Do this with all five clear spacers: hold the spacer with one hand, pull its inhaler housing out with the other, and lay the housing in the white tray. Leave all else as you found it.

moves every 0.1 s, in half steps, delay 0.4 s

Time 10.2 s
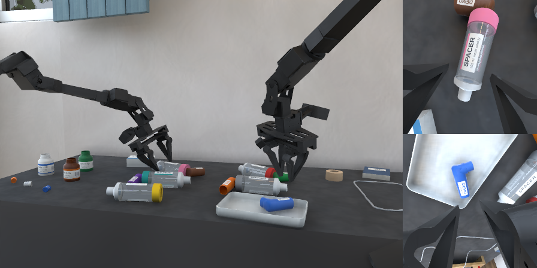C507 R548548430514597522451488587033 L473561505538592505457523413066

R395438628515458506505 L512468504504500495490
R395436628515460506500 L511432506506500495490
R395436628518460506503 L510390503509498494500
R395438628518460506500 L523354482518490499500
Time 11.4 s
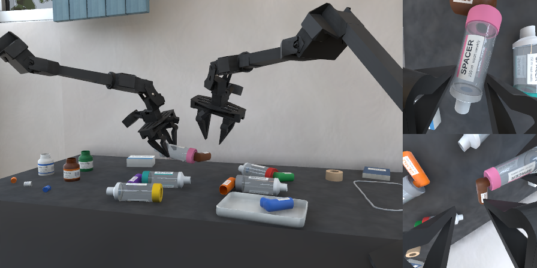C507 R509536482491592538413475542044 L480547493528593524469533411043

R502472511
hold
R502476511
R501496518505500504500
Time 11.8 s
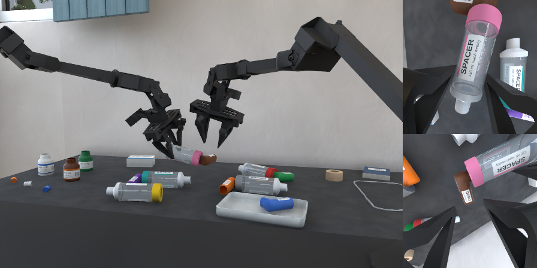C507 R509538485491592539413474541044 L482547488525592530469536412043

R503520527504502505500
R503540537
R503546542
R501528538
R500506530
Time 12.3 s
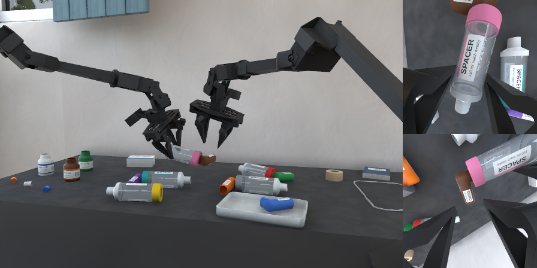C507 R509538485491592539413474541044 L482547489524592530470537412043

R499486522
hold
hold
R500472513505500504460
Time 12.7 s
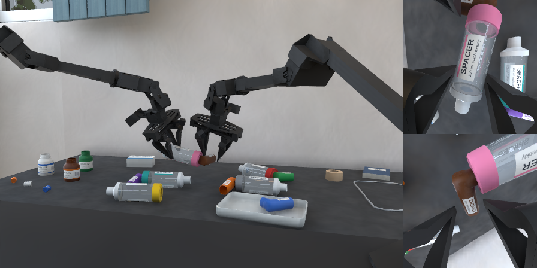C507 R509549489491592537413474542044 L482547489524592530470537412043

R500470513505500504460
R502470514506500502468
hold
R506470515 L504440511
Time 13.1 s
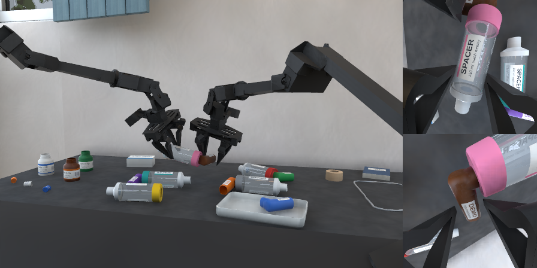C507 R509551490490592537413474542044 L482547489524592530470537412043

R531458523508504503500 L497430518506498492500
R559446531510506503500 L485420526508498493500
R580444540511508506500 L478412533506496495500
R600442547512512507500 L473406543509496494500
R603454549507514498500 L473406547509494494500
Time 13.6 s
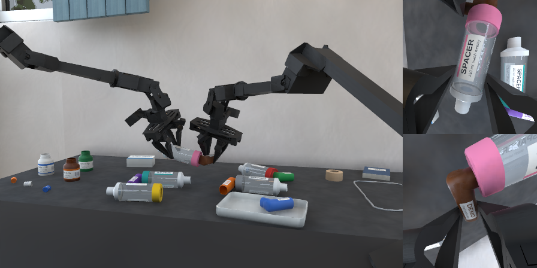C507 R509551490490592537413474542022 L482547489524592530470537412043

R604468548502514484500 L471412549
R599466544499512474500 L470416547
R585464543499510477500 L477420541
R545448526506506495500 L494420521509498492500
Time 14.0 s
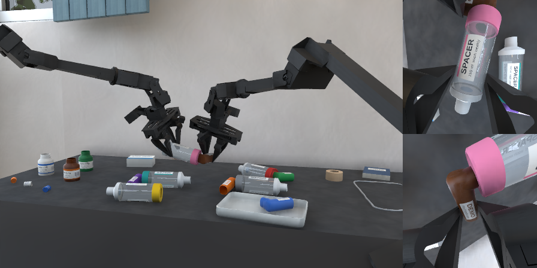C507 R508550490486591538413470540022 L481545488524593529469536412042

R514436515513502512500 L506420509
R508438513514502518500
L510428507
hold
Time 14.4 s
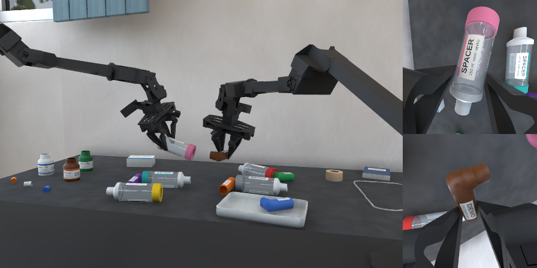C507 R522549495498593536414481546022 L476542493521593530471535411042

hold
R498446486507476498500 L503466522501508488500
R495448464503450490500 L497498538491514486500
R491450436499420484500 L491530563481522478500
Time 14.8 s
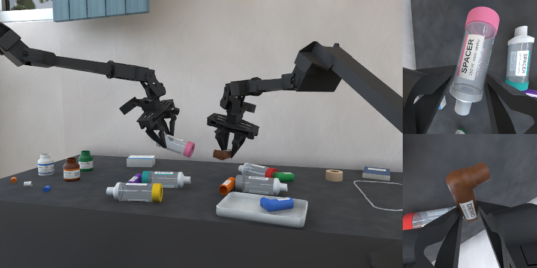C507 R523548495495593537415477547022 L476540493520593530471535411042

R486452415498402483500 L481562583473526475500
R486456402498392486500 L481570583476524475500
R483458395498388489500 L488566566482518477500
R481460391500386493500 L498562536490510483500
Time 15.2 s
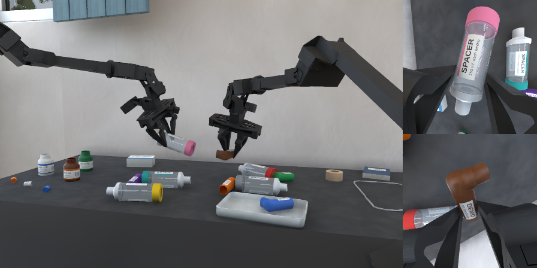C507 R524548493493593535410480537022 L477539493524593527467534412042

R480460390501384496500 L509554512496506489500
R480462390502384501500 L513532502
R482462390504384505500 L509514502502502494510
R486466392506384509500 L506500502502502497505
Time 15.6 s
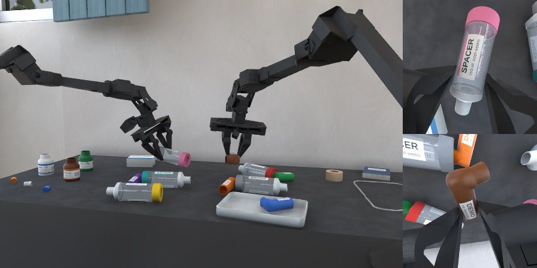C507 R523548478487596523402491480022 L473554505535593509458524413042

R487468390508384513500
R487470390510384520500 L505486504502500497500
R486478392511390523500 L506482505502500497518
R486500408509408522500 L506480505
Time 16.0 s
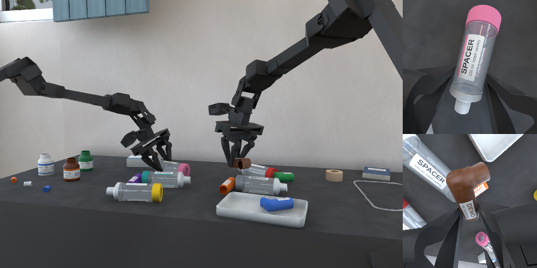C507 R522548460479597508436492424022 L473563506538592506457523413052

R486524428507430518500
R488526456506458512500
R490514480
hold
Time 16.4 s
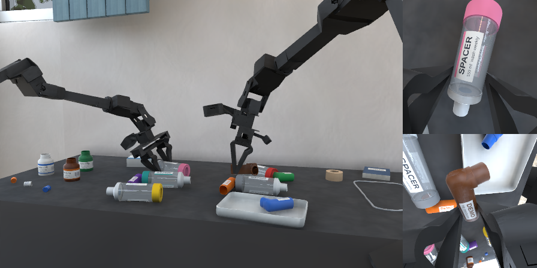C507 R521548442471596492498491400022 L473565506538592506457523413055

hold
hold
R494492498
hold
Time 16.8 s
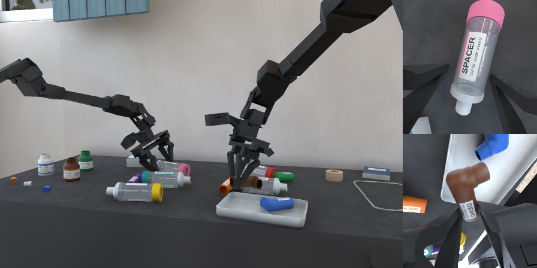C507 R520554433468594485529494404022 L473564507539592506457524413065

R493494500 L503478500
R492504501500496503500 L494444505505500496500
R489518502500494503500 L482402511508502493500
R489534502500494503500 L470362507514514495500
R488538503502496501500 L466332502521530496500
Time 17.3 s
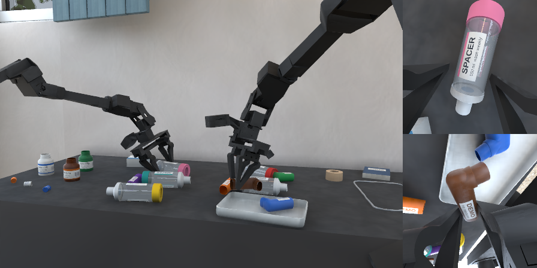C507 R520554433468594485529494405022 L473564507539592506457524413065

R489530504 L481346486528558499500
R492518501502498501510 L504384468535584503500
R492506501502498501507 L520432453535602506500
L532462444534610508500
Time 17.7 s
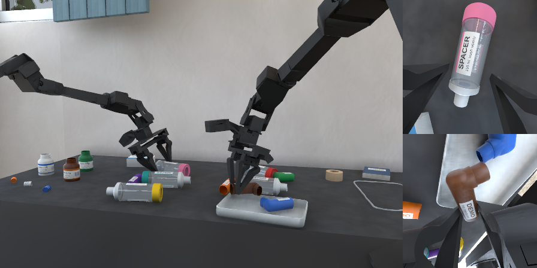C507 R520558433468593483531494405022 L471560505538592505454523414065

L537466443535614503500
R492486501503498502500 L537468447533614502500
R490456510506498505500 L534470451530612500500
R485418516509502504500 L533472452528612499500
